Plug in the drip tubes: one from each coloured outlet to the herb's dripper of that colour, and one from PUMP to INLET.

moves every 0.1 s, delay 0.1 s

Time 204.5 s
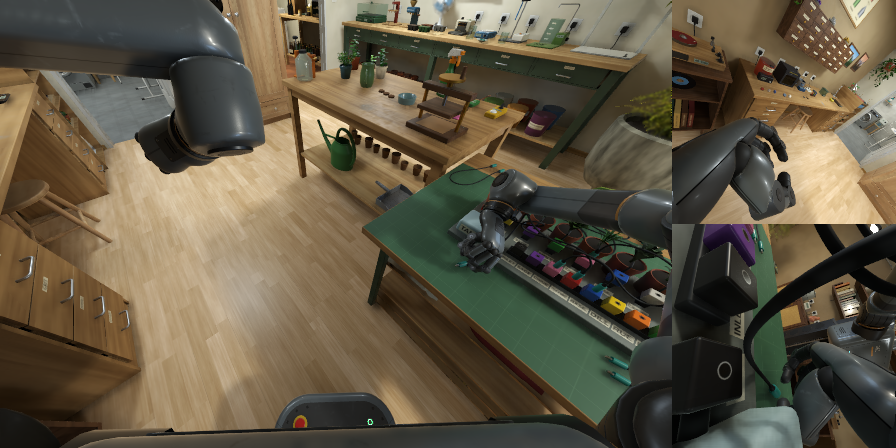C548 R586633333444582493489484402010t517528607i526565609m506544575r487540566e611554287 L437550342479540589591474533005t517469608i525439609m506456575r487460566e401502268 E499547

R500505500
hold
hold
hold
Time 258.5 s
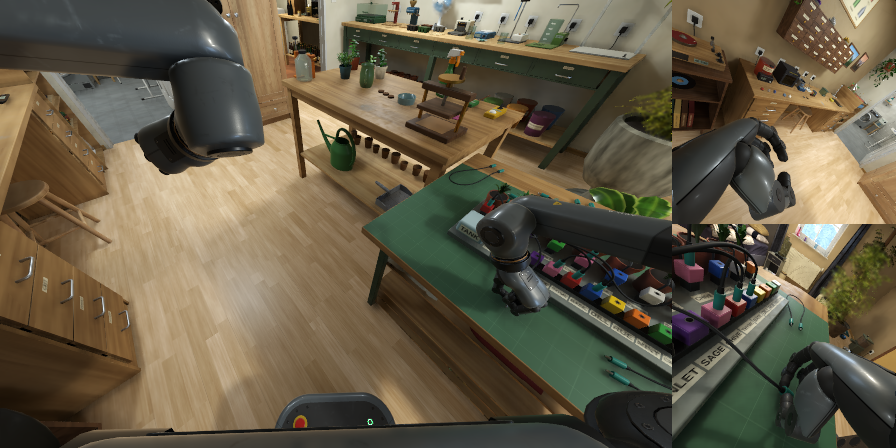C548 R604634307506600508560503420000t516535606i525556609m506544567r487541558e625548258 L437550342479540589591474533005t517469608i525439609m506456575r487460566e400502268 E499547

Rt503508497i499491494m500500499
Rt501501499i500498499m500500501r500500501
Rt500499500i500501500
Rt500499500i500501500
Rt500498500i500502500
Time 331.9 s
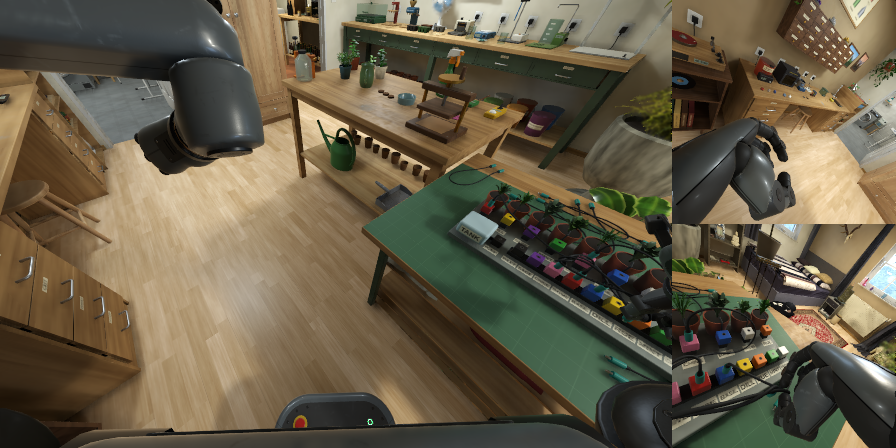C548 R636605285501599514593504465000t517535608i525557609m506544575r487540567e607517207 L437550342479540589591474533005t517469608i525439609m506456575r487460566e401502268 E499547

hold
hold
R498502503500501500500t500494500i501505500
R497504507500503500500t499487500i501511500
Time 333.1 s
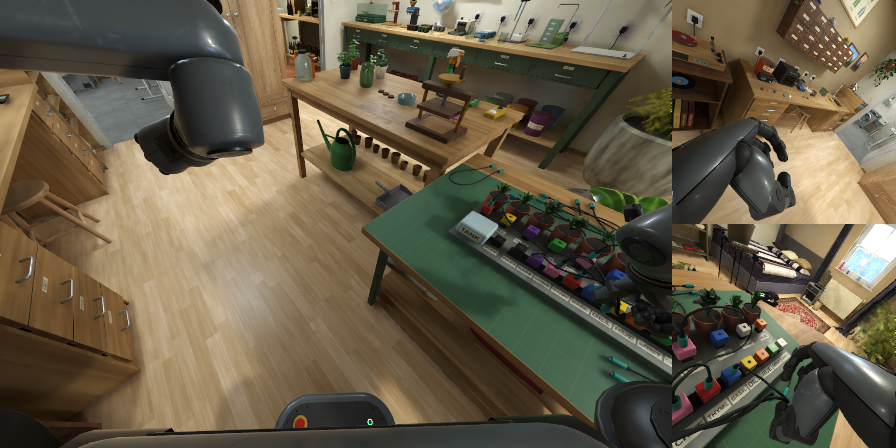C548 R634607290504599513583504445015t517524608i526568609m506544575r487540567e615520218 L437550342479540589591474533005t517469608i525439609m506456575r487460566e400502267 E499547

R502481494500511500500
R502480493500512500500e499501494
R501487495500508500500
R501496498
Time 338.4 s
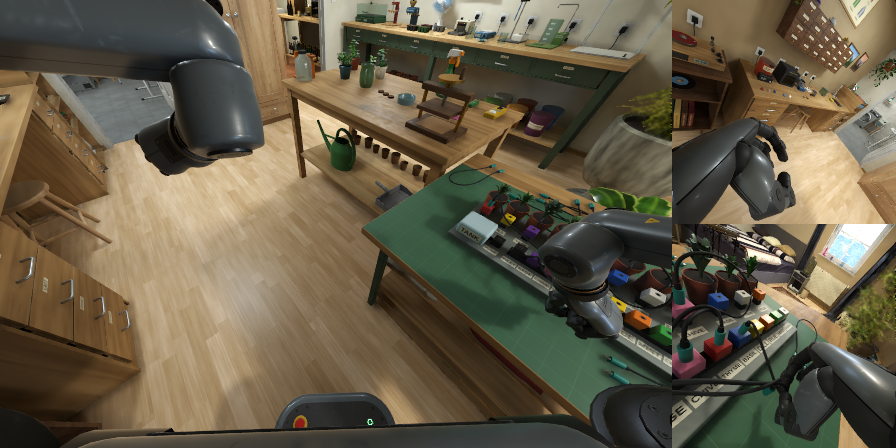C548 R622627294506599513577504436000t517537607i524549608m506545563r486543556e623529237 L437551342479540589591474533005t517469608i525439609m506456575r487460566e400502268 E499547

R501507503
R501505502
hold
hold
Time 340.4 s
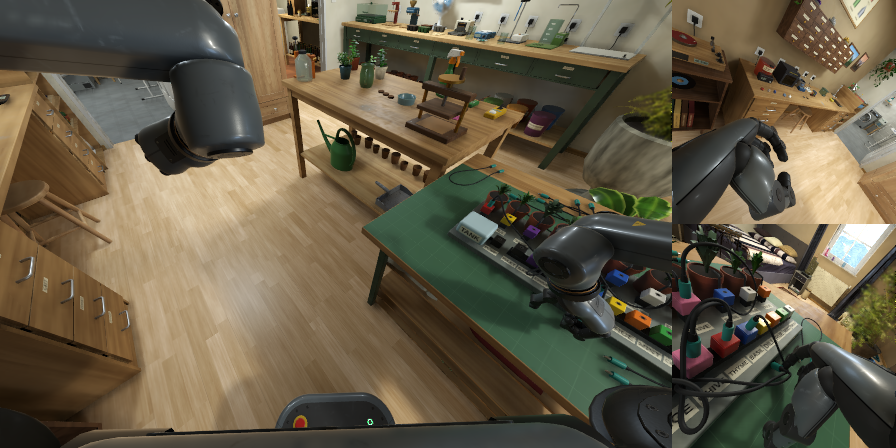C548 R623630295506599513577504436049t517505621i528597622m506544575r487540566e623530239 L437551342479540589591474533005t517469608i525439609m506456575r487460566e401502268 E499547

Ri499495500
Ri499494500
Ri499495500
Ri500496500
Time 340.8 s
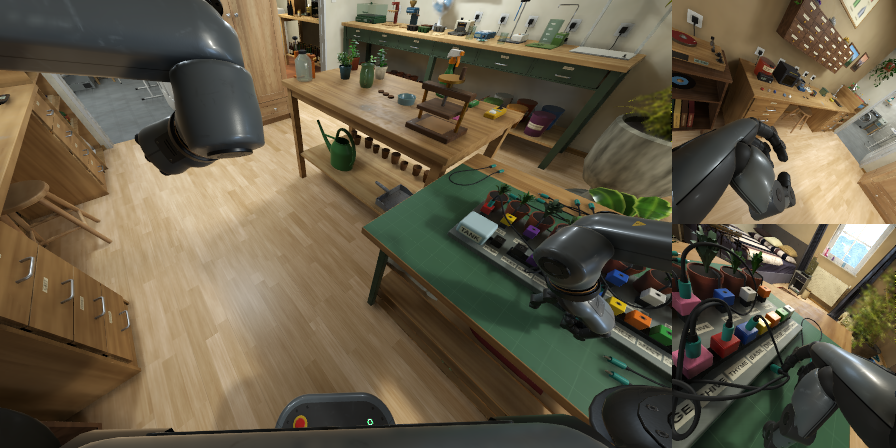C548 R623630295506599513577504436046t517505621i528590622m506544575r487540566e623530239 L437551342479540589591474533005t517469608i525439609m506456575r487460566e401502268 E499547

Ri500497500
hold
Ri500499501
hold
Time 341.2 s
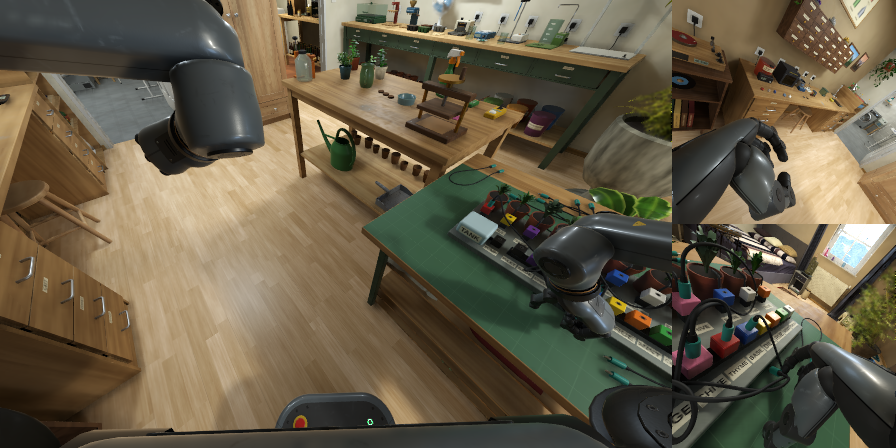C548 R623630295506599513577504436045t517504621i527587622m506544575r487540566e623530239 L437551342479540589591474533005t517469608i525439609m506456575r487460566e401502268 E499547

R500498499
R500495498
R501491498
R501488498
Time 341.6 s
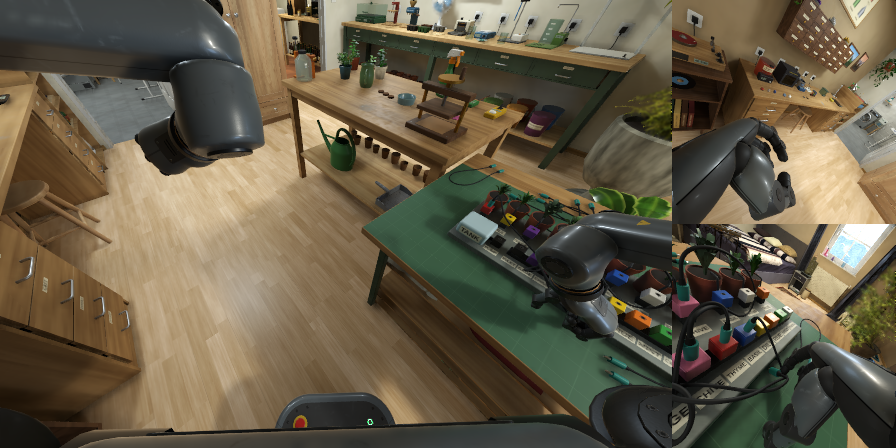C548 R623628295506599513577504436045t517504621i527587623m506544575r487540566e623529237 L437551342479540589591474533005t517469608i525439609m506456575r487460566e400502268 E499547

R501483497i500501500
R499478496
R498470494
R496464493
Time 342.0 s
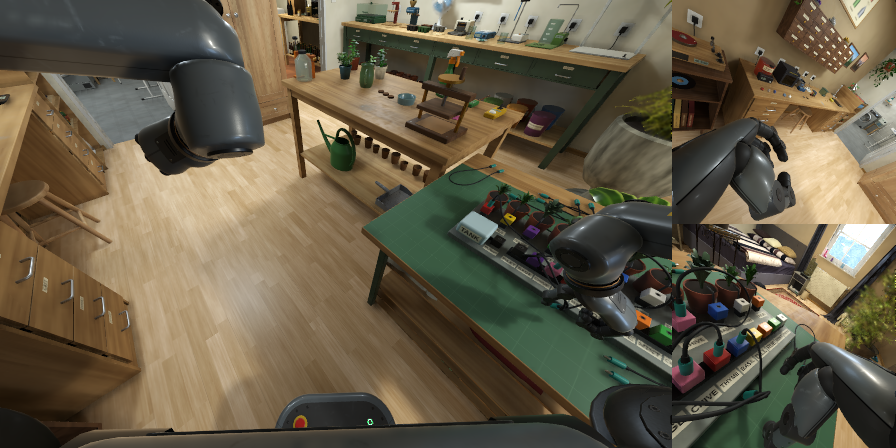C548 R623618293506599513577504436045t517504621i527588623m506544575r487540566e620524231 L437551342479540589591474533005t517469608i525439609m506456575r487460566e400502268 E499547

R495461492
R494461493
R496474495
R499491498
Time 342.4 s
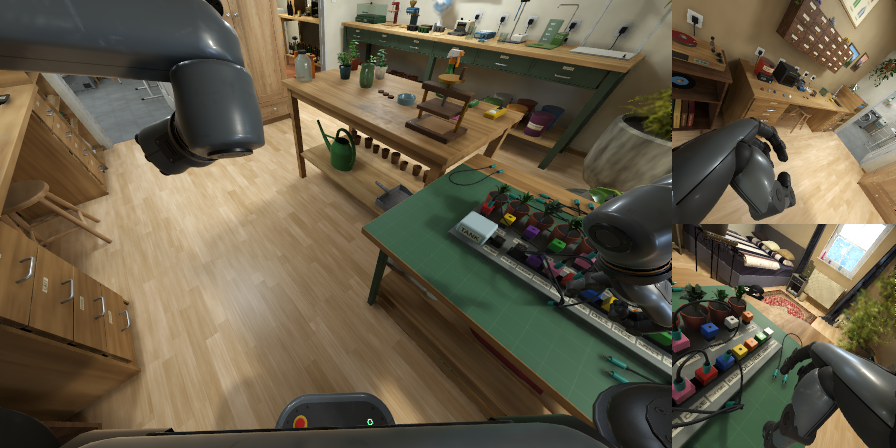C548 R621603290506599513577504436045t517504621i527588623m506544575r487540566e616519222 L437550342479540589591473533005t517469608i525439609m506456575r487460566e401502268 E499547

hold
hold
hold
hold
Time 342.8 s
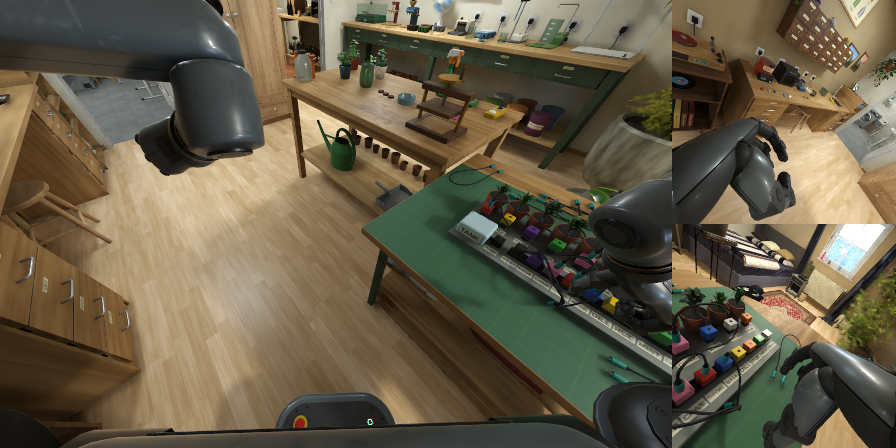C548 R621603290506599513577504436045t517504621i527588623m506544575r487540566e615519221 L437551342479540589591474533005t517469608i525439609m506456575r487460566e400502268 E499547

R500504501504505499500t500503496i500496494
R501508503508510498500t500510487i499491487
R501510503509512497500t500512487i499489487e504504502
R500510502510512497500t500511492i499490493e503505502
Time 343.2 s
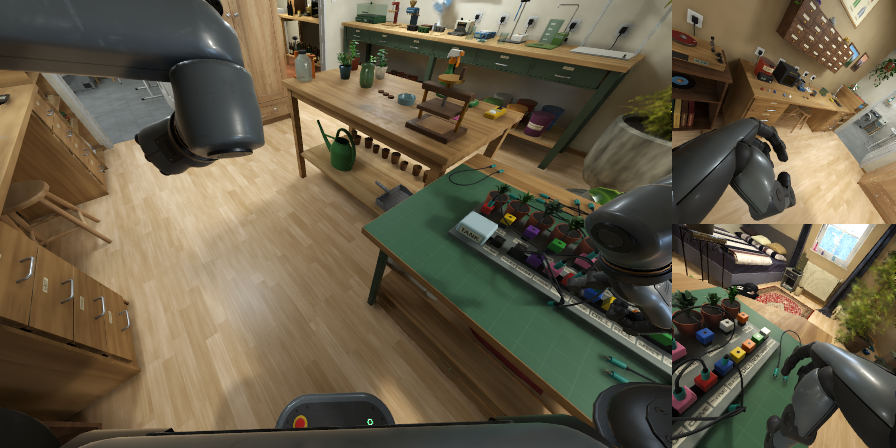C548 R622605291510597521569508428030t517514610i527578611m506544575r487540566e616520222 L437551342479540589591474533005t517469608i525439609m506456575r487460566e400502268 E499547

R500509503510512498500t500510497i499490498
R500509503510512498500t500505499i499495499
R500510503510512497500i499495500
R500510503509512497500t500501500
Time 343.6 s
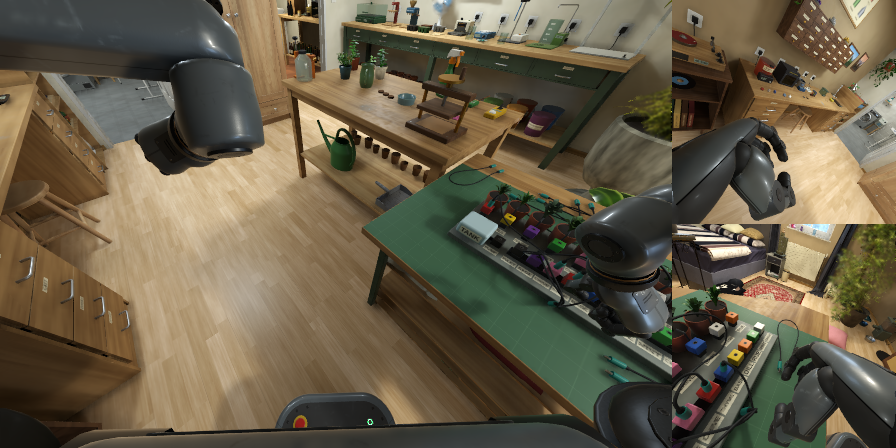C548 R622610293519592533555518418018t517522607i526569609m506544575r487540566e617521224 L437550342479540589591473533005t517469608i525439609m506456575r487460566e401502268 E499547

R501509503509512498500t500501500i500497500
R502510503509511498500t500503500
R503516506506507498500t500500499
R506521509t501502499i500497499m500499498r500500499
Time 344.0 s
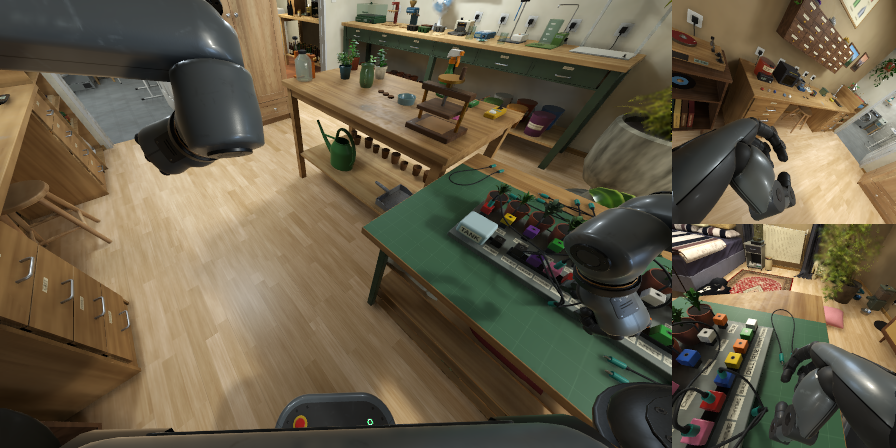C548 R623615295528587540543526414015t517524607i526566609m506544575r487540566e619523228 L437550342479540589591473533005t517469608i525439609m506456575r487460566e401502268 E499547

R506521510500500500500t501500500i500499500m500499500r500500501
R505516508t500502500i500498499m500500499r500500499
R503508504t499501501i500502501m500500501r500500501
hold
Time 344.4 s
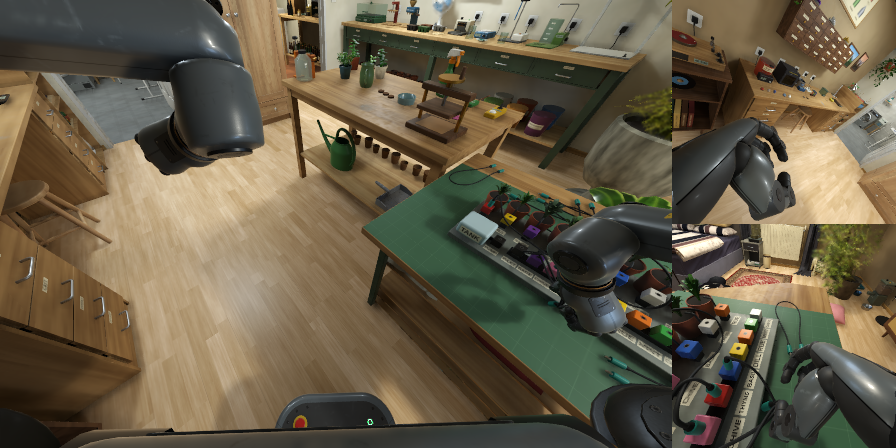C548 R625622298528587540543526413012t517526607i526565608m506544574r487540566e621526233 L437550342479540589591474533005t517469608i525439609m506456575r487460566e400502268 E499547

Rt500501500
hold
hold
hold
R497505500
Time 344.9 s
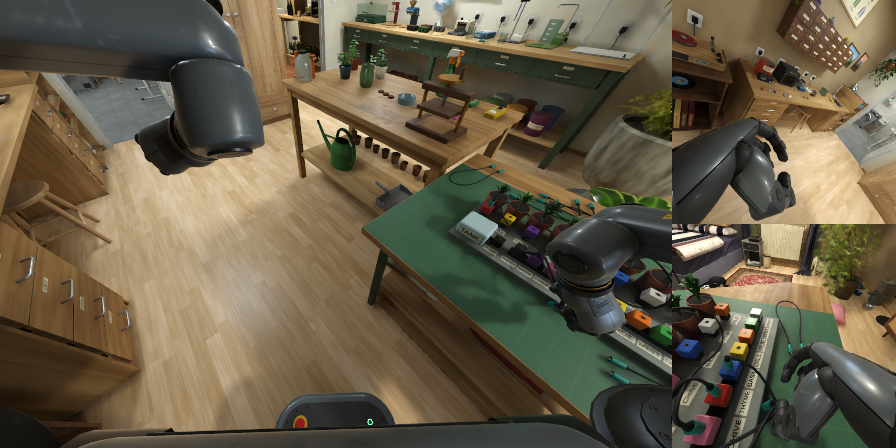C548 R625622298528587540543526414012t517527607i526566609m506543575r487540567e621526233 L437550342479540589591474533005t517469608i525439609m506456575r487460566e400502268 E499547

R494510499500500501500
R495514500
R497516501
R499515502
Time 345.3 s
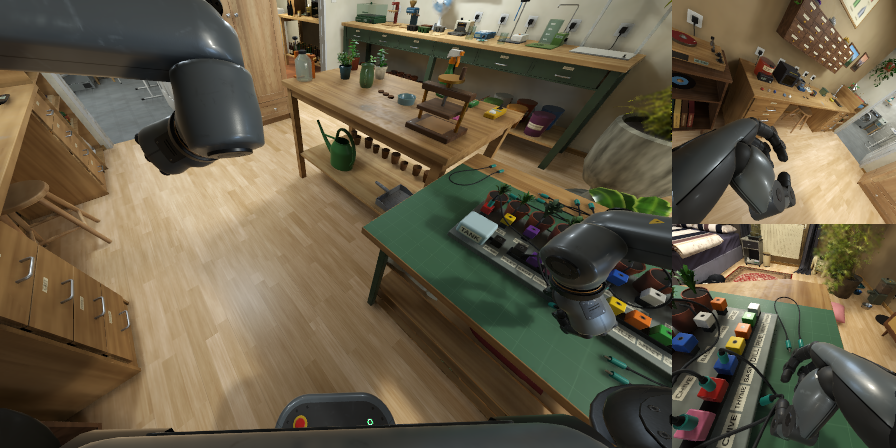C548 R624626298527588540543526413012t517527607i526566609m506543575r487540567e623529237 L437550342479540589591473533005t517469608i525439609m506456575r487460566e401502268 E499547

R501513504t500499501
R504510506
R506508507
R507506508
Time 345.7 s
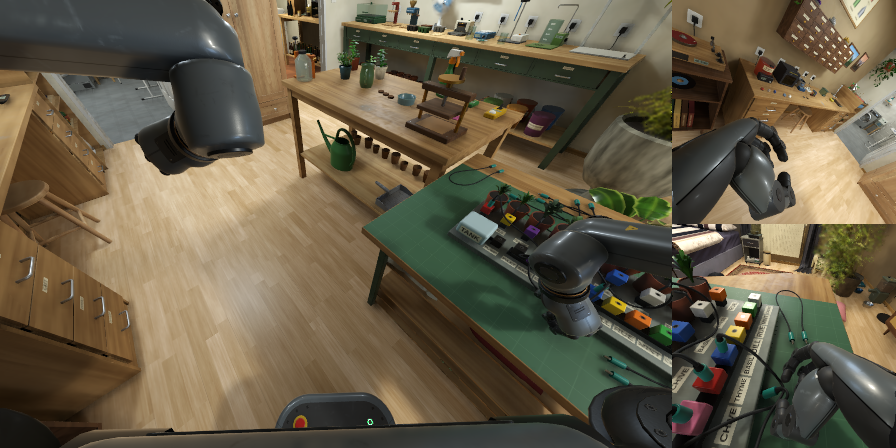C548 R624631300527588540543526413011t517527607i526566609m506543575r487540567e624531240 L437550342479540589591473533005t517469608i525439609m506456575r487460566e401502268 E499547

R507504509
R506502509
R505502507
Ri500499499
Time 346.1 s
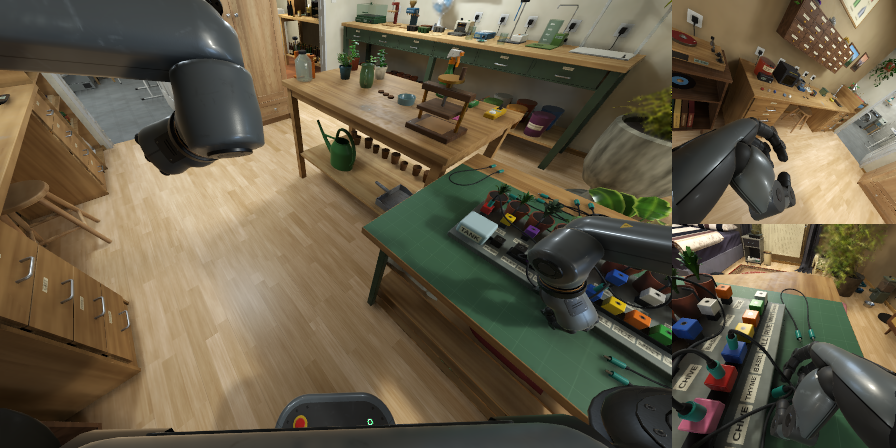C548 R627633303527588540543526414012t517526607i526567609m506543575r487540567e624533242 L437550342479540589591473533005t517469608i525439609m506456575r487460566e401502268 E499547

hold
hold
hold
R499501498t501500501
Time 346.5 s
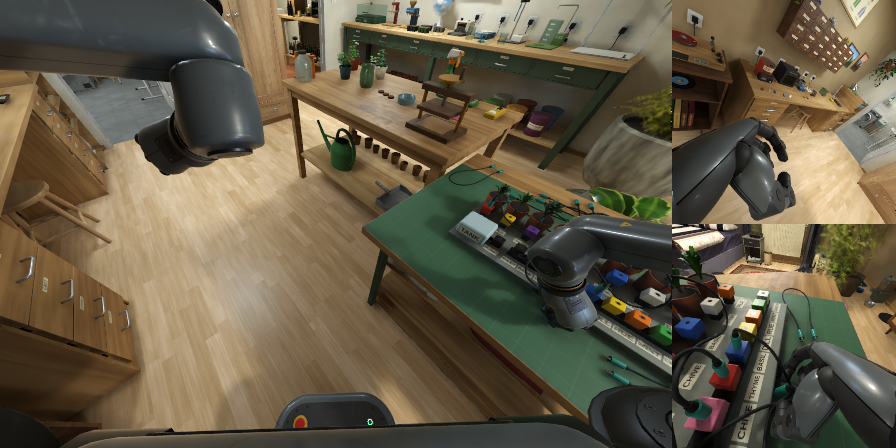C548 R627633303527587540543526414012t517526607i526566609m506544575r487540567e624533242 L437550342479540589591473533005t517469608i525439609m506456575r487460566e401502268 E499547

R497501495
R494502492i500499500
R492502490
R491502489
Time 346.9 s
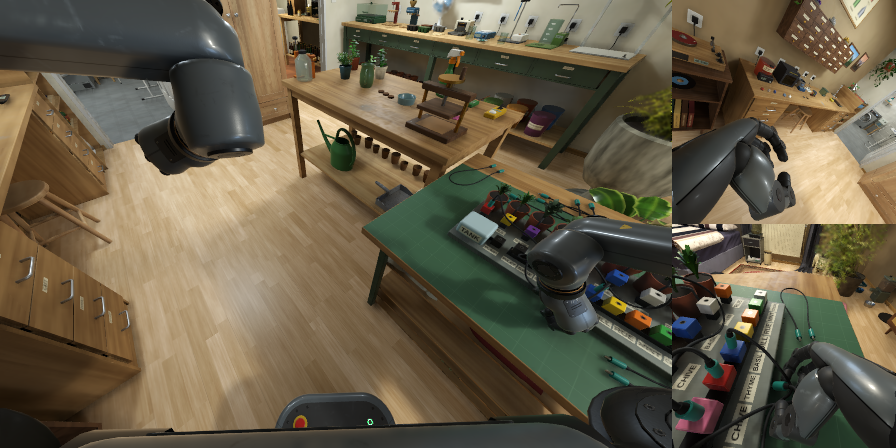C548 R625633301527587540543526414013t518525608i526566609m506544575r487540567e624532241 L437550342479540589591474533005t517469608i525439609m506456575r487460566e400502268 E499547

R491502490500500499500t500501500
R495501494
Ri500501500
Rt499500499
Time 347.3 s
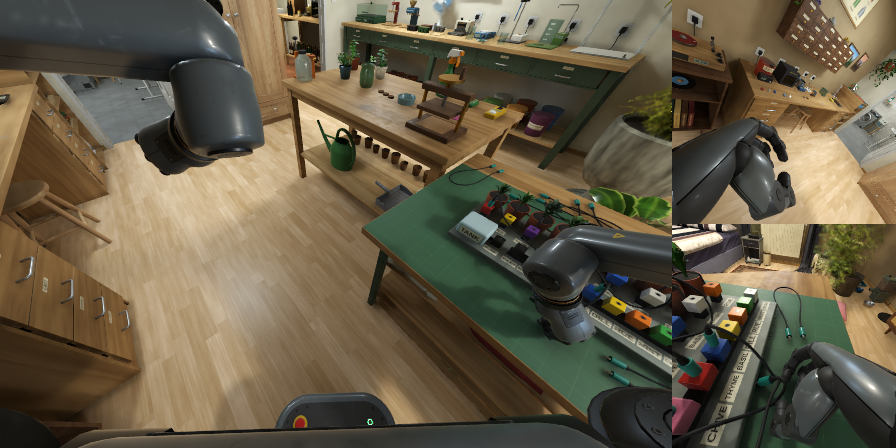C548 R622634298528587540543526414012t518526608i526565609m506544575r487540567e624532241 L437550342479540589591474533005t517469608i525439609m506456575r487460566e401502268 E499547

hold
hold
hold
hold
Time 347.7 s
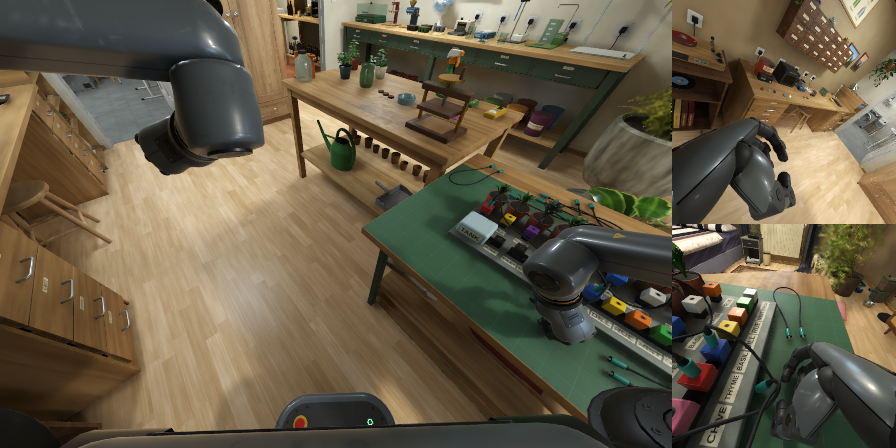C548 R622634298528587540543526414012t517526607i526566609m506544575r487540567e624532241 L437550342479540589591474533005t517469608i525439609m506456575r487460566e400502268 E499547

hold
hold
hold
hold
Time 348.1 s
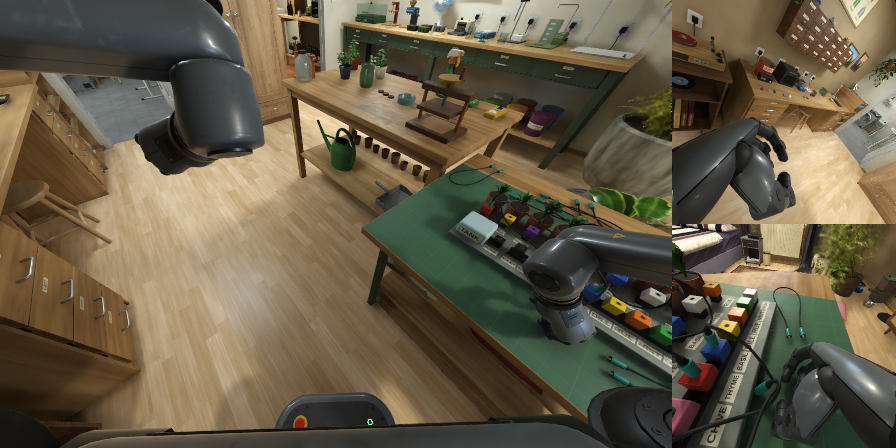C548 R622634298528587540543526414012t517526607i526566609m506544575r487540567e624532241 L437550342479540589591474533005t517469608i525439609m506456575r487460566e400502268 E499547

hold
hold
hold
R501500499493497497500
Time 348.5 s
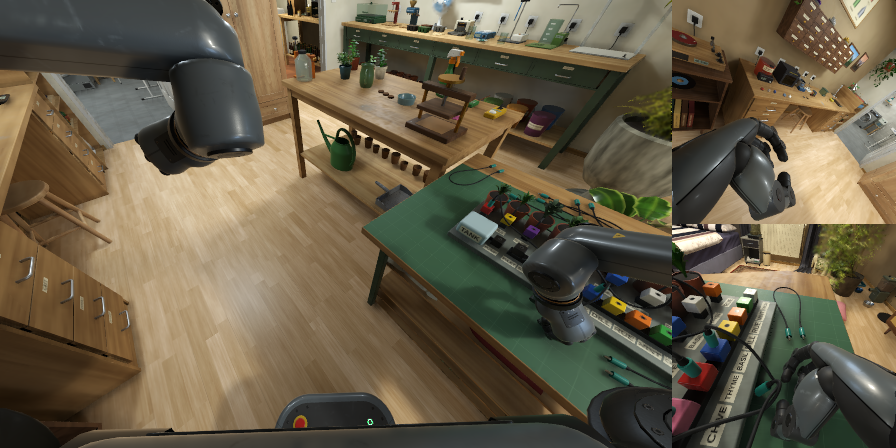C548 R622634298528587540543526414012t517526607i526566609m506544575r487540567e624532241 L437550342479540589591474533005t517469608i525439609m506456575r487460566e400502268 E499547

R502500499487494494500
R502501500486493493500
R503501501488494494500
R505501503493496496500
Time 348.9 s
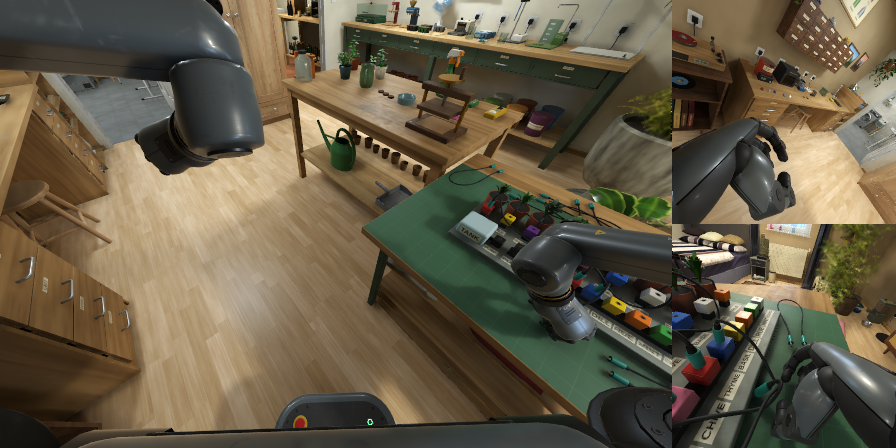C548 R623634297532591527551508415012t517526607i526566609m506544575r487540567e625537247 L437550342479540589591474533005t517469608i525439609m506456575r487460566e400502268 E499547

R506501505
R506501507
R506500508
R506499508
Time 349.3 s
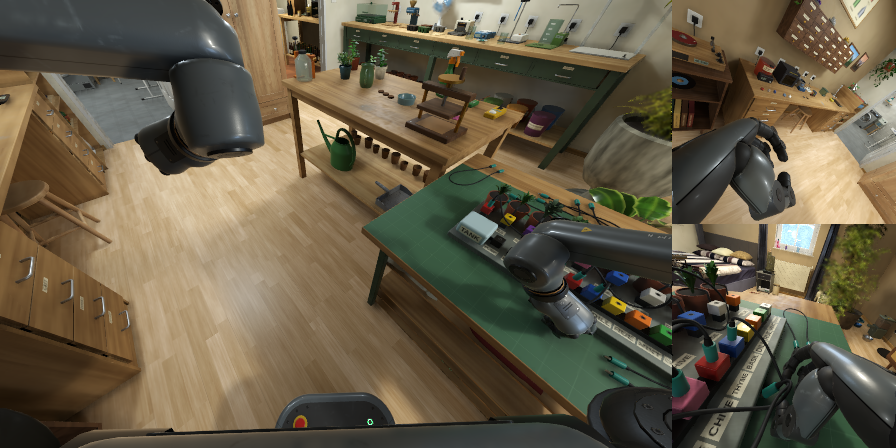C548 R626635299533591524553503416012t517526607i526566609m506544575r487540567e625539249 L437550342479540589591474533005t517469608i525439609m506456575r487460566e400502268 E499547

R505498506
R504498504
R503498503
hold
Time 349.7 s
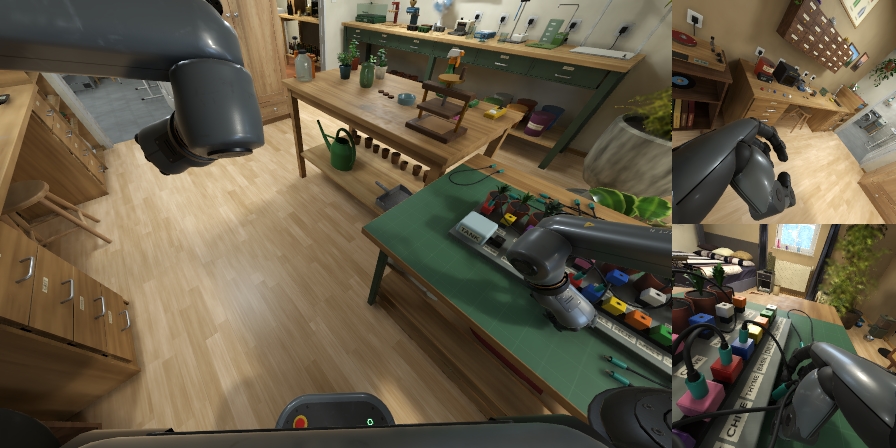C548 R628634302533591525553503416012t517526607i526566609m506544575r487540567e625539249 L437550342479540589591474533005t517469608i525439609m506456575r487460566e400502268 E499547

hold
hold
hold
hold
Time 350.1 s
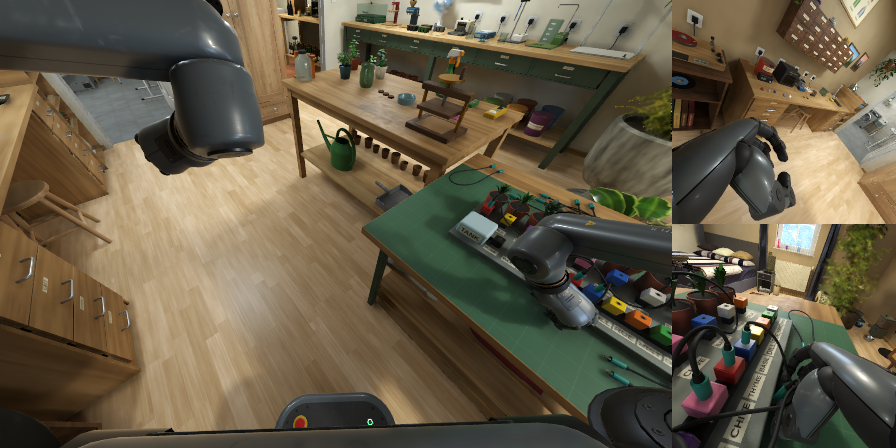C548 R628634302533591525553503416012t517526607i526566609m506544575r487540567e625539249 L437550342479540589591474533005t517469608i525439609m506456575r487460566e400502268 E499547

R499499501t500505500i499495500
R498499501
R498499501
Ri499495500
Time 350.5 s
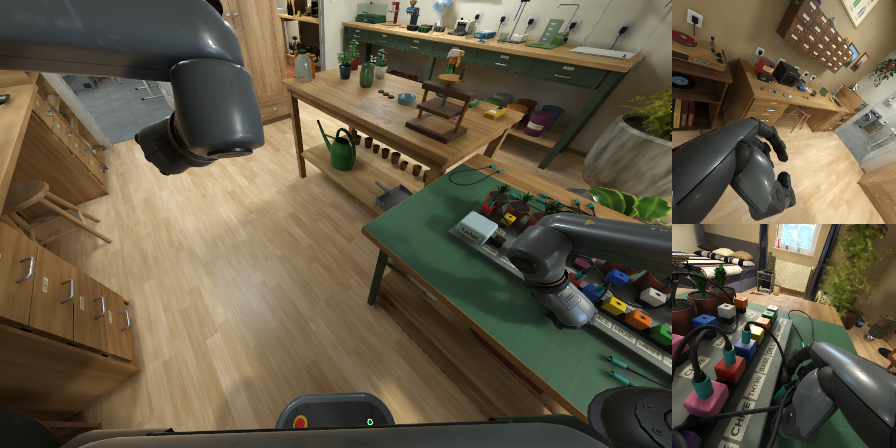C548 R628634302533591525553503416007t517529607i525563609m506544575r487540567e625539249 L437550342479540589591474533005t517469608i525439609m506456575r487460566e400502268 E499547

hold
Rt500501500i499495500
Rt501500499i500498499
Rt501506498i499494497m500500497r500500497
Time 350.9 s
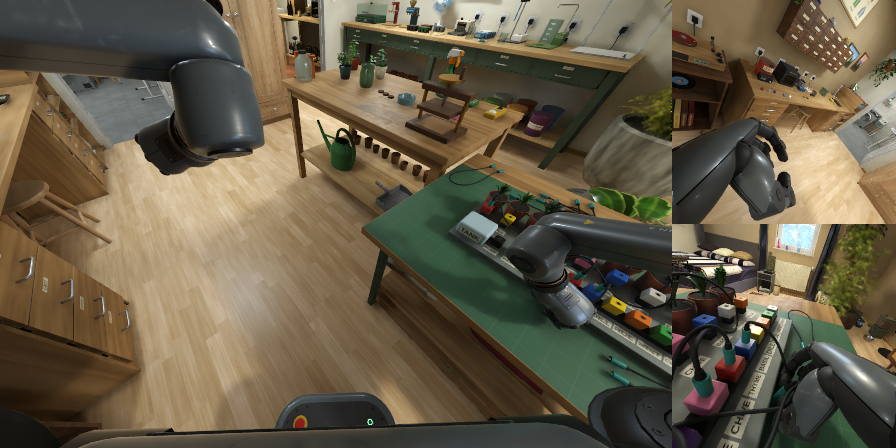C548 R627633302533591525553503416003t517531608i525558609m506544575r487540567e625539249 L437550342479540589591474533005t517469608i525439609m506456575r487460566e401502268 E499547

Rt501510496i499490495
Rt501511496i499490495m500500497r500500497
Rt502511496m500500497r500500497
Rm500500497r500500497
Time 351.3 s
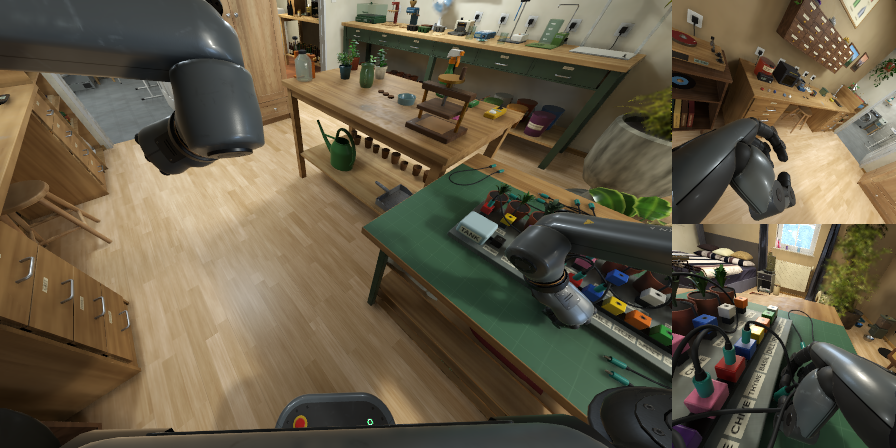C548 R627633302533591525553503416001t516532607i525555608m506543572r487540564e625539249 L437550342479540589591474533005t517469608i525439609m506456575r487460566e401502268 E499547

R500501500i499491496m500500497r500500497
Rt502512495m500500497r500500497
hold
Ri499490495m500500497r500501497
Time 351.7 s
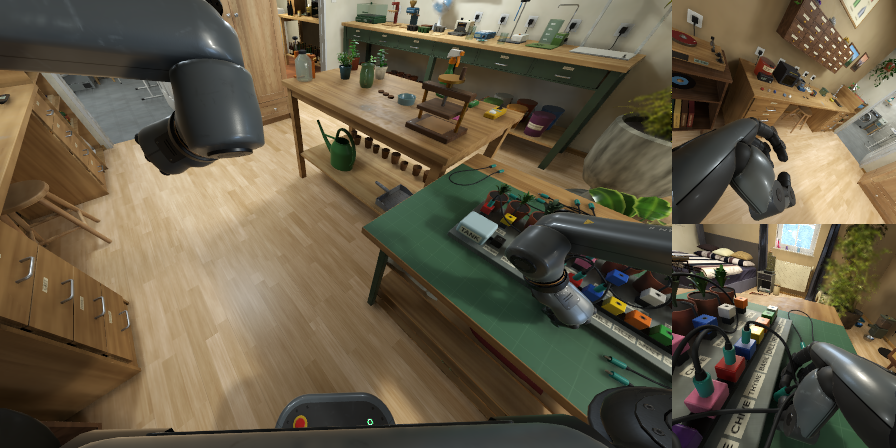C548 R627633302534591525553503416001t516532608i525555608m506544568r487540560e625539249 L437550342479540589591473533005t517469608i525439609m506456575r487460566e401502268 E499547

hold
R500500499t503515493i499488493m500500497
R498497499500502501500r500501499
R496492498501503502500m500501498
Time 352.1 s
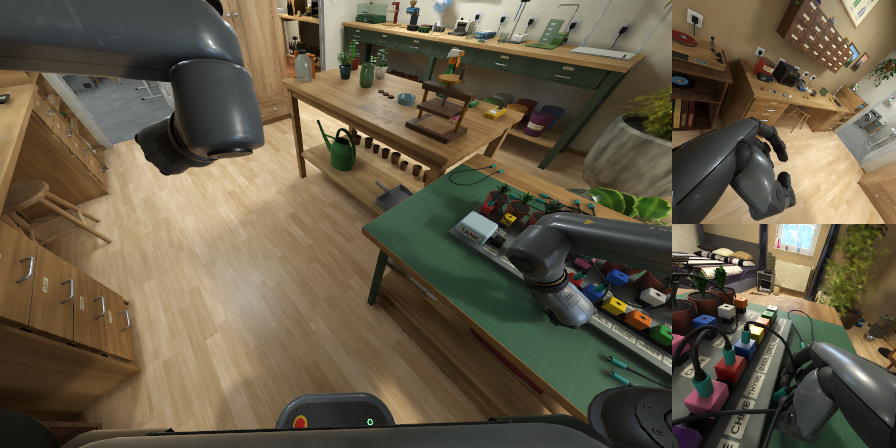C548 R627633302533591525553503415000t515532608i525554608m506544565r487541557e625539249 L437550342479540589591474533005t517469608i525439609m506456575r487460566e401502268 E499547

R493485498503505503500t504516493i499488493r500501499
R488480497505507505500
R484476498506508506500
R482475501506509506500
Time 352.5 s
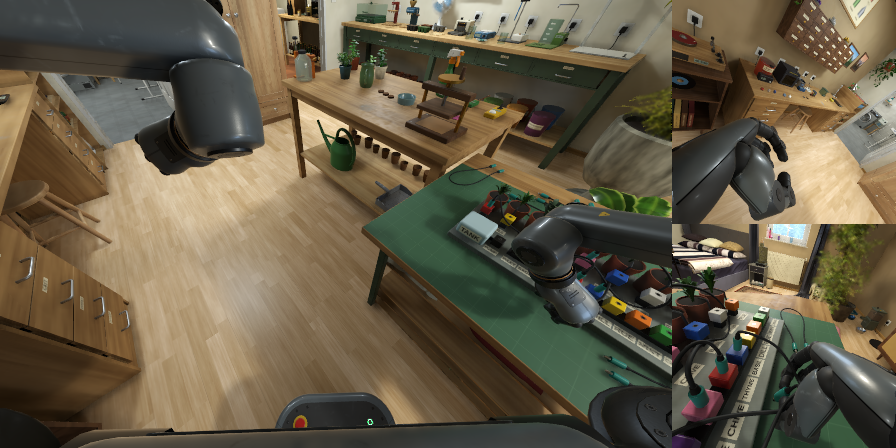C548 R623626301530591527545511411000t515533608i525555608m506545564r486543556e624534244 L437550342479540589591474533005t517469608i525439609m506456575r487460566e400502268 E499547

R479476505506509505500
R481481506506508504500t504516492i499486492m500500499
R489490503
R497497501501501501500
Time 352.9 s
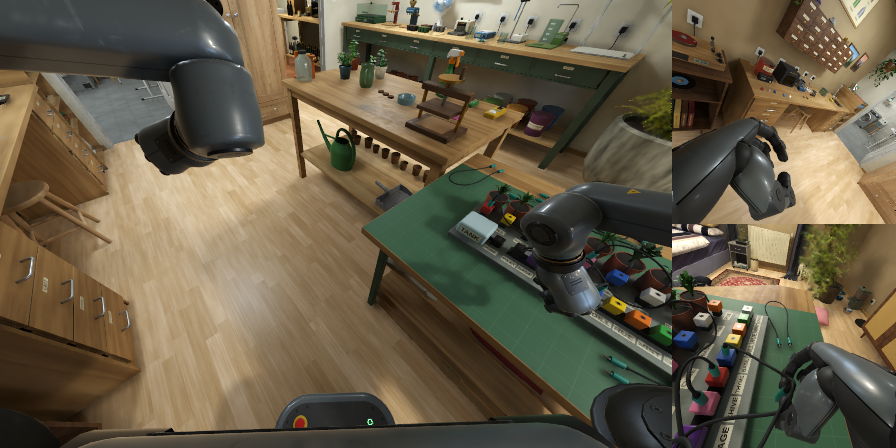C548 R615617303528591532533522408000t515534608i525555610m506545564r486543556e624531242 L437550342479540589591474533005t517469608i525439609m506456575r487460566e400502268 E499547

R500500500
hold
hold
hold
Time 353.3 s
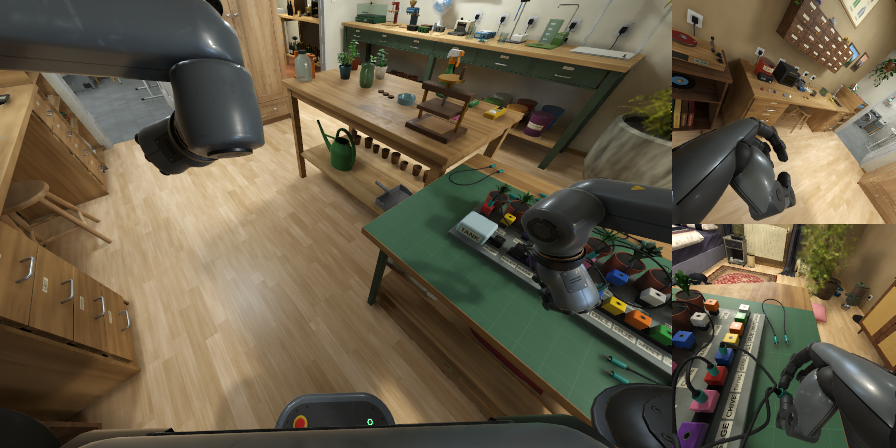C548 R615617303527591532533522408000t514534608i525555610m506545563r486543556e624531242 L437550342479540589591474533005t517469608i525439609m506456575r487460566e400502268 E499547

hold
hold
hold
hold
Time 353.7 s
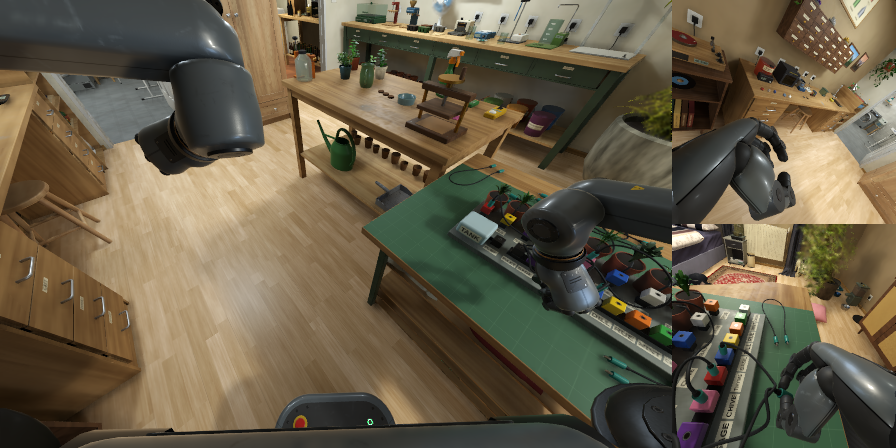C548 R615617303527591532533522408000t514534608i525555610m506545563r486543556e624531242 L437550342479540589591474533005t517469608i525439609m506456575r487460566e400502268 E499547

hold
hold
hold
R496497503502501501500
